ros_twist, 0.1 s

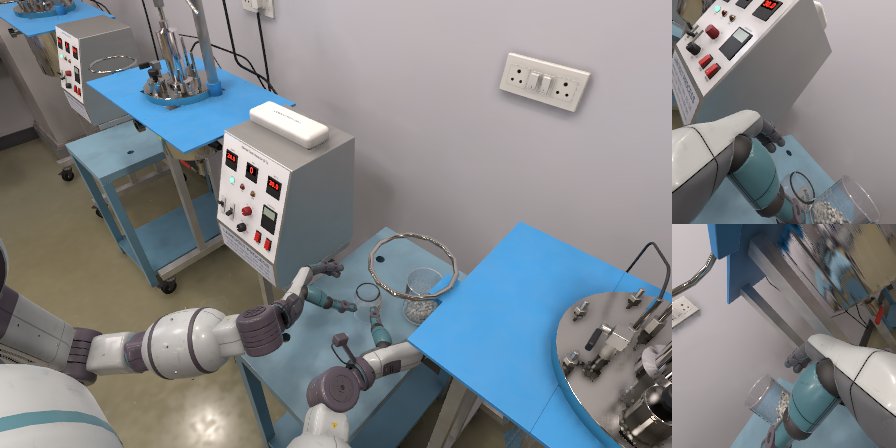R 723 -163 797, 83 50 -25, 52 -85 0, 118, tips 21 -11 152, 29 127 154, 5 128 154. L 695 6 787, 79 -46 -41, -50 -86 0, 100, tips 22 3 153, 30 -118 155, 6 -118 155. Camera 229 -436 1579, 53 52 -67, 70 -72 -1

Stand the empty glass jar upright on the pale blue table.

right_twist: {linear: {x: 0.000, y: 0.000, z: 0.000}, angular: {x: 0.00, y: 0.00, z: 0.00}}
right_gripper: {position: 0.118}
right_thumb: {thumb_x: 0.000, thumb_y: 0.000, thumb_z: 0.000}
right_index: {index_x: 0.000, index_y: 0.000, index_z: 0.000}
right_middle: {middle_x: 0.000, middle_y: 0.000, middle_z: 0.000}
left_twist: {linear: {x: -0.012, y: 0.020, z: 0.062}, angular: {x: 0.00, y: 0.00, z: 0.00}}
left_gripper: {position: 0.100}
left_thumb: {thumb_x: 0.000, thumb_y: 0.000, thumb_z: 0.000}
left_index: {index_x: 0.000, index_y: 0.000, index_z: 0.000}
left_middle: {middle_x: 0.000, middle_y: 0.000, middle_z: 0.000}
